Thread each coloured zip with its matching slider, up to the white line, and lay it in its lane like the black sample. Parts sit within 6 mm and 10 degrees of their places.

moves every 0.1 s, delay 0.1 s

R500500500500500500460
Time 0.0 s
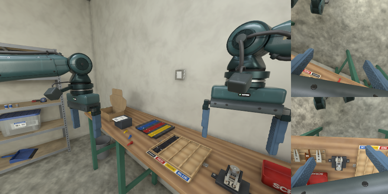C511 R551543312500600501415500553110e585500245 L450549340501600500415501553110e397507287 E531511

R504503494500500500460
R509507484500500500460
R516511472500500500460
R521514464500500500460
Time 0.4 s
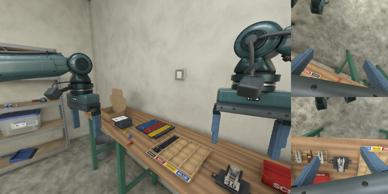C511 R554545307500600501415500553084e588500243 L450549340501600500415501553110e397507287 E531511

R524517458500500500460e532503462
R525518456499500500463e531505458
R526518455499500500500e529509458
R526518456e528514458
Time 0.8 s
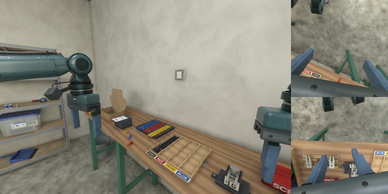C511 R564552290500600501415500552048e601501228 L450549340501600500415501553110e397507287 E531511

R526518455e526517457
R525518455e524520456
R524518457e521523457
R523517460e517525459
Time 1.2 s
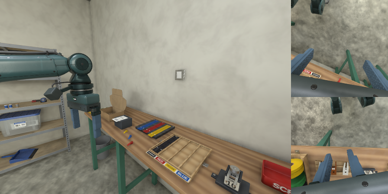C511 R574560271500600501415499552034e612508209 L450549340501600500415501553110e397507287 E531511

R519513467
R514509475
R508506485
hold
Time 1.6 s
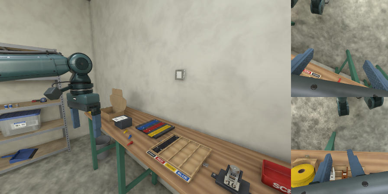C511 R581564259500600501415499552034e618518194 L450549340501600500415501553110e397507287 E531511

hold
hold
hold
R501500500
L500500501500499499500
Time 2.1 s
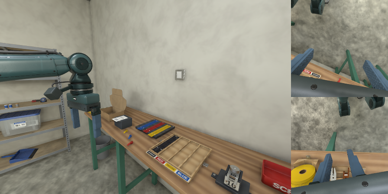C511 R581565258500600500415500552034e619519193 L450549340501600500415501553110e397507287 E531511

L500501503501498498500
L500503505503496497500
L501505508504493495500
L502506511505491493500e491512501
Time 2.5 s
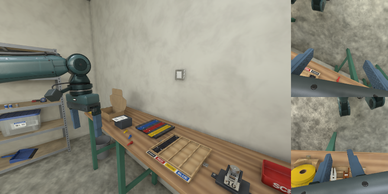C511 R582565258500600500415500552034e619519193 L450550341504600503413502549110e397508287 E531511

L503506514506489491500e488516502
L504507516506487489500e487518502
L507507519507484487500e487521503
L510508521507483485500e487524504
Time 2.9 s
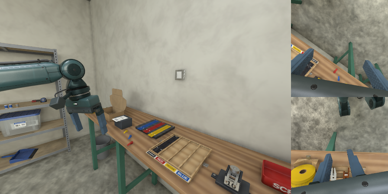C511 R582565258500600500415500552034e619519193 L451553347517598512407512534110e392514287 E531511

L514507523507482482500e487528506
L517505524506482479500e488530507
L522502525506482477500e489532509
L528499525505482474500e491535512
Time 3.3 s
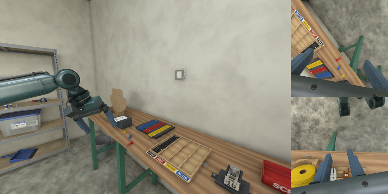C511 R582565258500600500415500552034e619519193 L457555357537589528407535511110e387525290 E531511

L534495524504483471500e495537516
L541490522502485469500e498538519
L547483518500488467500e503534522
L554474513499490464500e507533525
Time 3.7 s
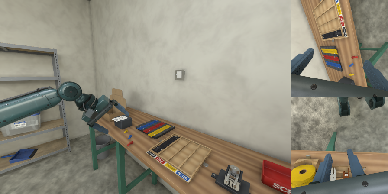C511 R582565258500600500415500552034e619519193 L472552367562566543429570494110e385540296 E531511

L555466510504495465500e511528526
L546462511516499472500e509520520
L531461512530502483500
L522460506540503490500
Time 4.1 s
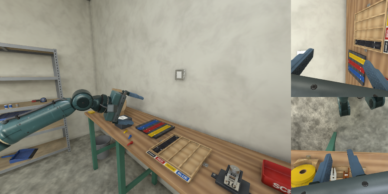C511 R582565258500600500415500552034e619519193 L492538372581528552466594502110e389552306 E531511

L521460494544506493500
L524461479545509494500
L525465465545512494500e504504505
L524472451544515495500e503502505
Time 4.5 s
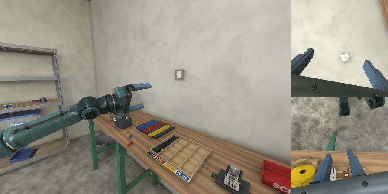C511 R582565258500600500415500552034e619519193 L502522367587487548478577560110e390554309 E531511

L523480438545518496500e503503506
Re499500500 L521491428545521497500e504502506
L517504420545524499500
L510515414546526500500
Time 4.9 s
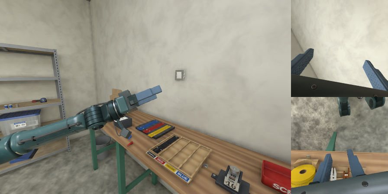C511 R582565258500600500415500552034e619519193 L511516342593463508502527596110e392556311 E531511

L503523417545526500500
Re499500500 L495523429546525499500e508499509
L490524440548524499500e510496512
Re499499500 L486529451550523500500e511492512
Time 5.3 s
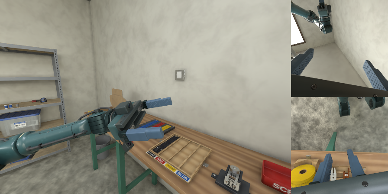C511 R582565258500600500415500552034e618519193 L511524310585476454536463586110e394556314 E531511

L484538465548522503500e512491511
L482544478545520506500e511490510
L481546492542518509500e510489509
L479545504541517511500e510488509
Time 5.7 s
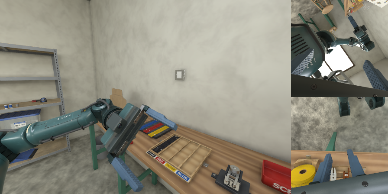C511 R582565258500600500415500552034e618518193 L504540296566522428558424530110e398553319 E531511

L477541515538515513500e508487507
L476537523536512515500e507485505
L475530529533510516500e507484504
L475522532530508516500e506485503
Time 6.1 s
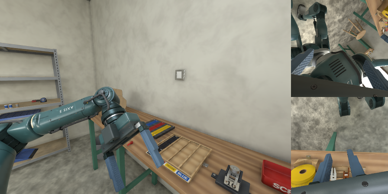C511 R582565258500600500415500552034e618518193 L495557303544569442572435477110e402547321 E531511

L475515534527506516500e505486502
L476509534525504515500e505486501
L476504532522502515500e505488501
L478500529519501514500e504490501
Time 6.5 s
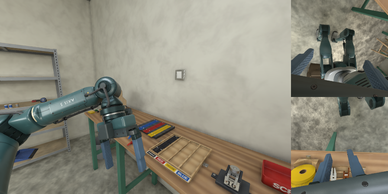C511 R582565258500600500415500552034e618518193 L485563317522593471581466452110e404541322 E531511

L480497526516500512500e503491500
L483495522514500510500e502491499
L485495517511500509500e502492499
L488495513508499507500e501494499
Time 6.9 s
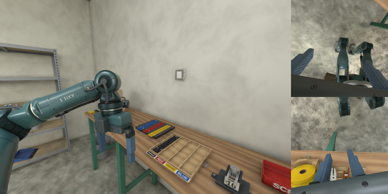C511 R582565258500600500415500552034e618518193 L477561327506600493584491447110e405537322 E531511

L492496509506499505500
L495497505
hold
L500500500500500500500
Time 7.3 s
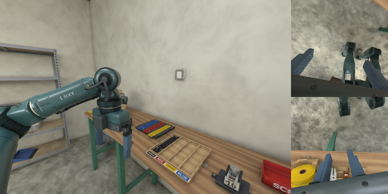C511 R582565258500600500415500552034e618518193 L473560331500600500585500448110e406536322 E531511

hold
hold
L500500500
B501502505
B503507516
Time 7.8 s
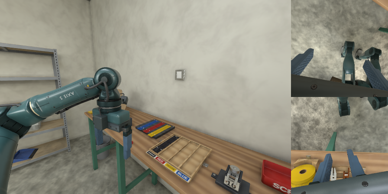C511 R582565258500600500415500552034e618518193 L474560330500600500585500447110e406536322 E531511

B506513529
L499501501500500500500 B509518541
R499500501 B511523551
B512528560
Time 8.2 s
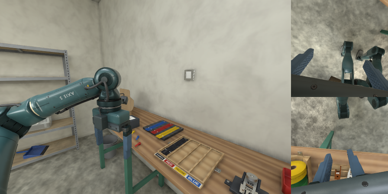C511 R582565258500600500415500552034e618519193 L474560330500600500585500447110e406536322 E531511

B513531568
B513534575
B514535579
B515536580
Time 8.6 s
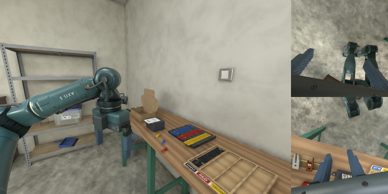C511 R581565258500600500415500552034e618518193 L474560330500600500585500447110e406536322 E531511

B515536580
B514536579
B514534575
B513531569
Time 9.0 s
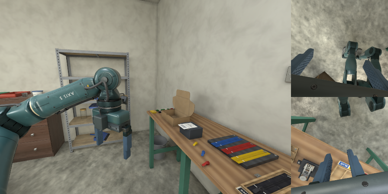C511 R582565258500600500415500552034e618518193 L474560330500600500585500447110e406536322 E531511

B512527559
B510522550
B508518540
B505512529
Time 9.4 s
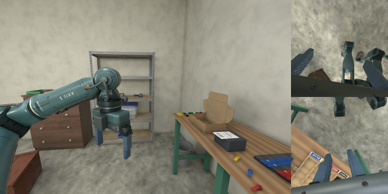C511 R582565258500600500415500552034e618518193 L474560330500600500585500447110e406536322 E531511

B503507517
B502503504
B505503494
B510507485
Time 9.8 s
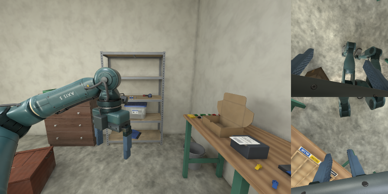C511 R582565258500600500415500552034e618518193 L474560330500600500585500447110e406536322 E531511

B516511478
B522516470
B527519464
B532523457
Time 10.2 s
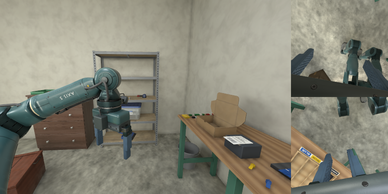C511 R582565258500600500415500552034e618518193 L474560330500600500585500447110e406536322 E531511

B536525451
B541528445
B545530439
B548532435
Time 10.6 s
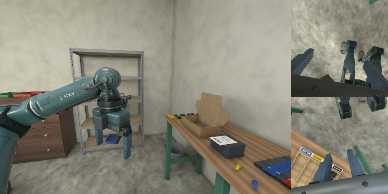C511 R582565258500600501415500552034e618518193 L474560331500600500585500447110e406536322 E531511

B551534431
B553535429
B554536427
B555536426
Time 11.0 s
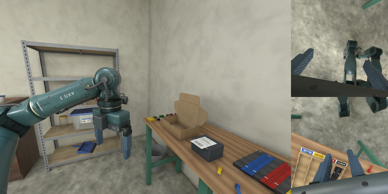C511 R582565258500600501415500552034e618518193 L474560330500600500585500447110e406536322 E531511

B556536426
B556536426
B554535428
B552534429
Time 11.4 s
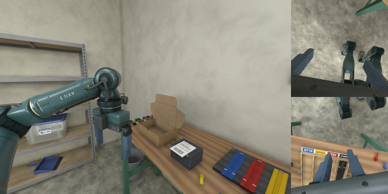C511 R582565258500600500415500552034e618518192 L474560330500600500585500447110e406536322 E531511

B550533433
B547531437
B543529442
B538526448
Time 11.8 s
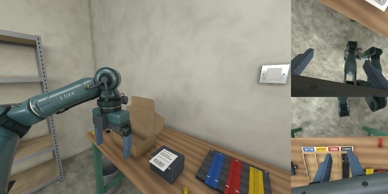C511 R582565258500600500415500552034e618518193 L474560330500600500585500447110e406536322 E531511

B534524453
B529520460
B524517466
B519513474
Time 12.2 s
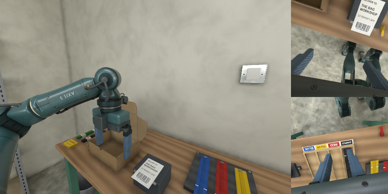C511 R582565258500600500415500552034e618518193 L474560330500600500585500447110e406536322 E531511

B513510482
B507506490
hold
hold
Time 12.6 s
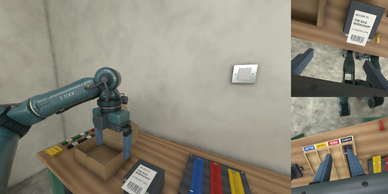C511 R582565258500600500415500552034e618518192 L474560330500600500585500447110e406536322 E531511

hold
hold
hold
E493506
E471526
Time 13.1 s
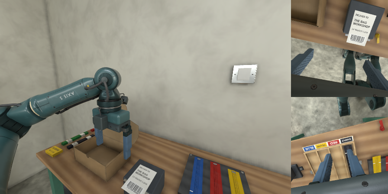C511 R582565258500600500415500552034e618518193 L474560330500600500585500447110e406536322 E531511

E439555
E410581
E396593
E403587
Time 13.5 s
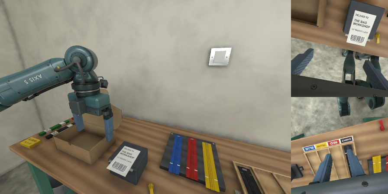C520 R575561273500600500406500535034e623515216 L455556323500600500594500465110e390532302 E521521

E430562
hold
hold
hold
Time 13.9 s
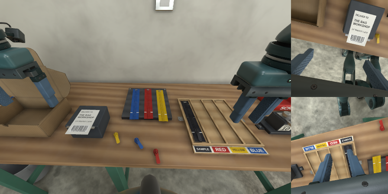C538 R556555296500600500400500502034e620508258 L426550303500600500600500498110e372526262 E501538

hold
hold
hold
R489505501500498500500
R476511502500495500500
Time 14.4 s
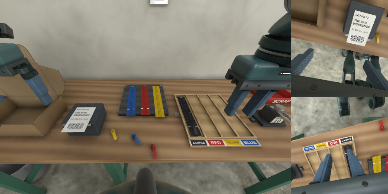C539 R554555297500600500400500500034e620508261 L424550302500600500600500500110e371525259 E500539

R464517502500493500500
R457521503500491500500e469481530
R452523503500490500500e462481533
R450524503500490500500e457485535
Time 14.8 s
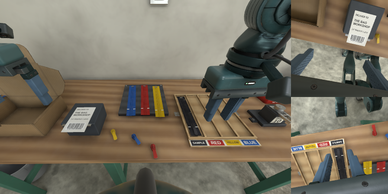C539 R541561298500600500400500491034e611502270 L424550302500600500600500500110e371525259 E500539

R450524503500490500500e454491536
R451524503500490501500e453494533
R455526503500491501500
R461528503500492501500
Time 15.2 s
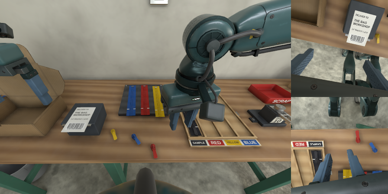C539 R521571299501600500403501476034e592497285 L424549302500600500600500500110e371525259 E500539

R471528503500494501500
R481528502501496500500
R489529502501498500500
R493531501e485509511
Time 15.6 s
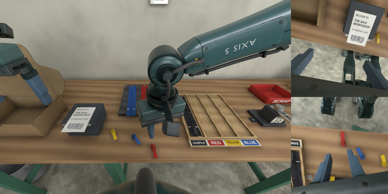C539 R508582300500600500405500467034e578500294 L424550302500600500600500500110e371525259 E500539

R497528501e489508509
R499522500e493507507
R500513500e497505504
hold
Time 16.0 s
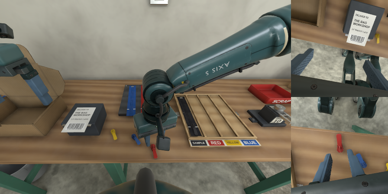C539 R506594300500600500406500466034e573504299 L424550302500600500600500500110e371525259 E500539

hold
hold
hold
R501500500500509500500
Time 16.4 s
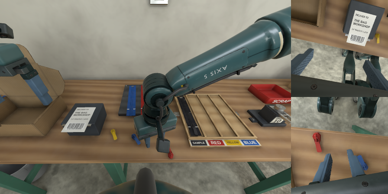C539 R506595300500600500406500467034e572505299 L424550302500600500600500500110e371525259 E500539

R503500499500521500500
R505500498500531500500
R506500497501538500500e499487491
R507500497501542500500e497484490
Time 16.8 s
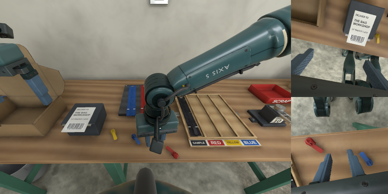C539 R507595299500600500400500491034e573503298 L424550302500600500600500500110e371525259 E500539

R507500497501544500500e497485490
R506500497500545500500e497486490
R506500496500544500500e496486489
R506500497501544500500e495485488
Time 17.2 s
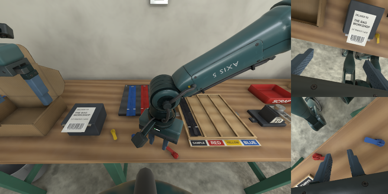C539 R510595298500600500414500551034e571497294 L424550302500600500600500500110e371525259 E500539

R507500497501544500500e494485488
R507500497500544500500e494485487
R507500497500545500500e492484486
R506500497501544500500
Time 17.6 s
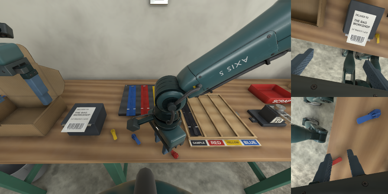C539 R513595297500600500461500592034e569490288 L424549302500600500600500500110e371525259 E500539

R506500497501544500500
R507500497501544500500
R507500497501544501500
R506500497500544501500e494490489
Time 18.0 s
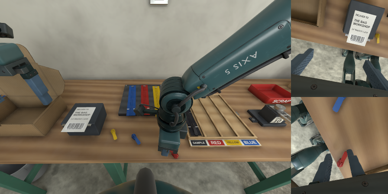C539 R515595295500600500524500597034e565484282 L424549302500600500600500500110e371525259 E500539

R506500497500544500500e502497496
R506500497500542500500e506500499
R506500497501538500500e509502501
R505499498501530500500e509502502
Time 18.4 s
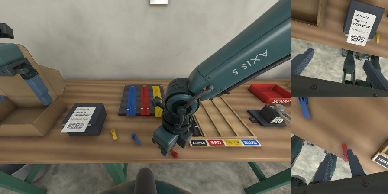C539 R518595294500600500576500565034e564482280 L424550302500600500600500500110e371525259 E500539

R503500499500520500500e508503503
R502500500500511500500
hold
hold
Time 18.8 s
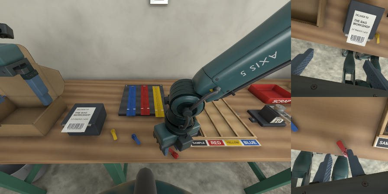C539 R519595293500600500593500538034e567483280 L424550302500600500600500500110e371525259 E500539

hold
hold
R501500499500496500500
R502500499500491500500
R503501499499486500500
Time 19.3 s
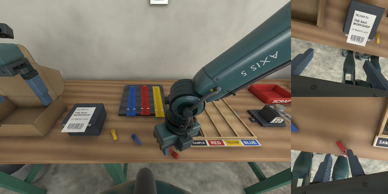C539 R520595293500600500592500539034e568483280 L424550302500600500600500500110e371525259 E500539

R504501499499483500500
R505500499500482500500
R506500499500481500500
R505500499500482500500
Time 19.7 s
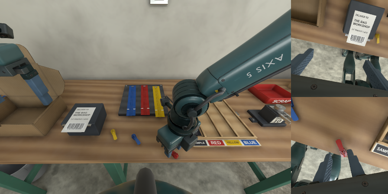C539 R521595293500600500581500559034e572485281 L424550302500600500600500500110e371525259 E500539

R504500499500484500500
R503500499500488500500
R502500499500491500500
hold
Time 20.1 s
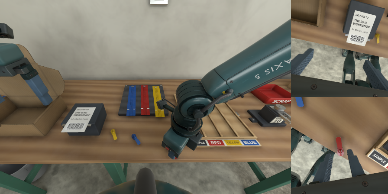C539 R523595292500600500566500575034e576487283 L424550302500600500600500500110e371525259 E500539

R501500500500498499500
hold
R500500500500500500500
hold
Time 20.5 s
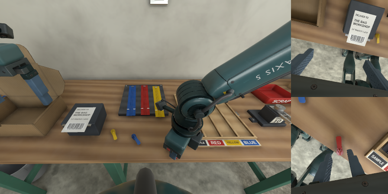C539 R524595292500600500562500578034e576487283 L424550302500600500600500500110e371525259 E500539

hold
R500507500500500500490
R499513501
R500515500
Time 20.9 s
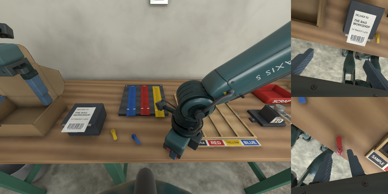C539 R523596292500600500562500578034e576488283 L424550302500600500600500500110e371525259 E500539

R500512500e496507509
R500507499e500506507
hold
hold
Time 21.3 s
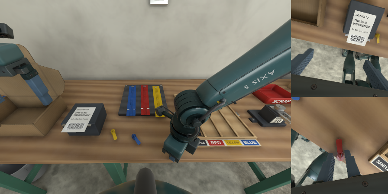C539 R523601292500600500562500578024e574490287 L424550302500600500600500500110e371525259 E500539

R500500500
R500500500500501500497
hold
R500500500500500500497
